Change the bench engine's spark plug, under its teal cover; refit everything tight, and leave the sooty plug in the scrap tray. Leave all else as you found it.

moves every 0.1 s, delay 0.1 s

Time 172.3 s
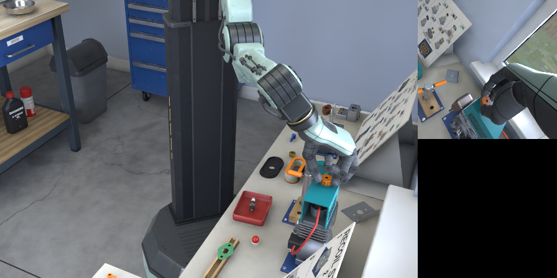C532 R565668474500600500600500494016t517540647i531575648m506576649r487550571e520622553

R501500499499531500500
R501500499499530500500t511539482r500501498
R501500498500526500500
R500500498500520500500t514539481m501480490r500501499
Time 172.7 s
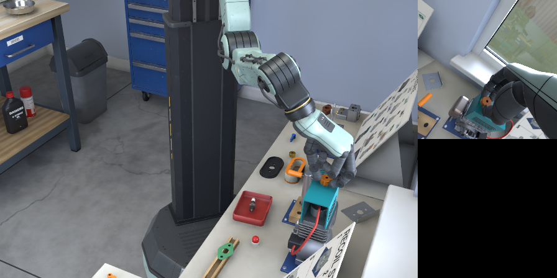C532 R565668475500600501586500449016t513539646i530573648m506576649r487551568e520633567

R500499498499513500500
hold
Rt516540481m498479490
hold
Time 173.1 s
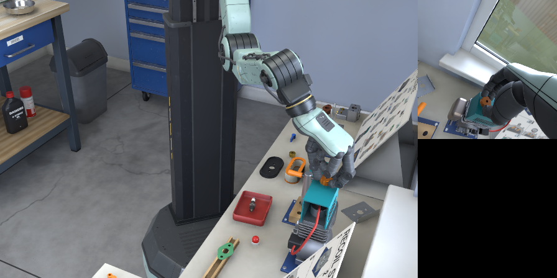C532 R565668475500600500580500440016t513539647i531573648m509577649r487551568e520635569

hold
R500500498500506500500t517540481
R500500498500512500500
R500500499500516501500t518540480
R500500499500518501500
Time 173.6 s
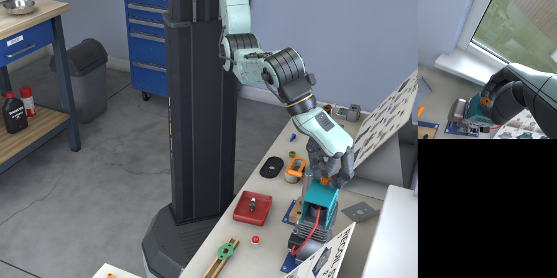C532 R565668475500600500571500429016t514539647i531573648m509577649r487551568e521636572

R500500499500516500500
R499500499500512500500t519541480
R499500499500508500500
hold
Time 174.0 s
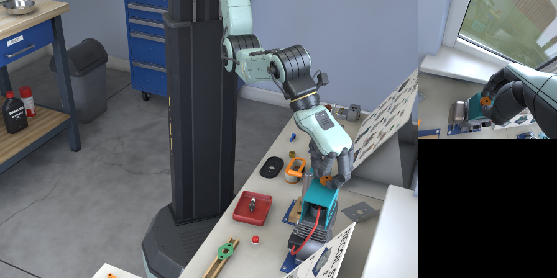C532 R565668475501600500558500418016t514539647i531573648m509577649r487551568e522638575

Rt520541479m498478489
hold
Rt516531487i497487495m498483492
Rt505511497i499496499m499494498
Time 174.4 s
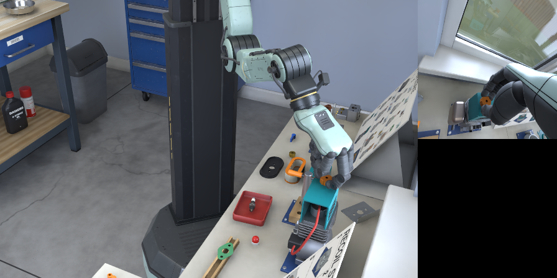C532 R565668475501600500558500418017t515539647i531574649m509577649r487551568e522638575

Rt499500500i500501500m500501500
Rt499500500
R499500499t500500499i500501500
Rt501500500i500501500m500501500
Rt501498500i500502500m500503500
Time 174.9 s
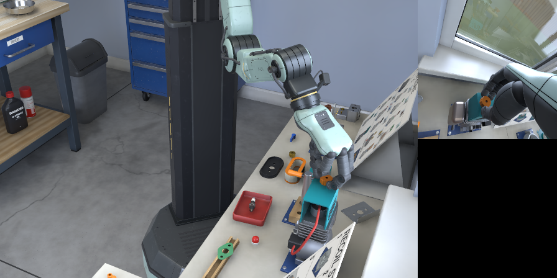C532 R565668474500600500557500418021t514536647i531576649m509579649r487551568e522638575

Rt502493500i499507500m500506500r500499503
Rt504492501i499509500r500498507
Rt504495502i499507501m499502501r500497508
R500498500t503496502i500504501m499502501r500498508
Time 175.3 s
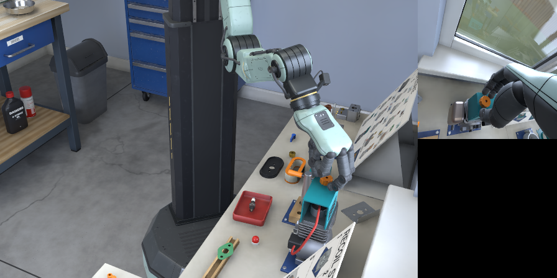C532 R565668474500600500556500417036t517529648i530584649m509584649r487549574e522638575

R500488500t502495501i500505501m499505501
R498477501t501493500i500506500m500507500r500500503
R489472507i500504500
R478471514
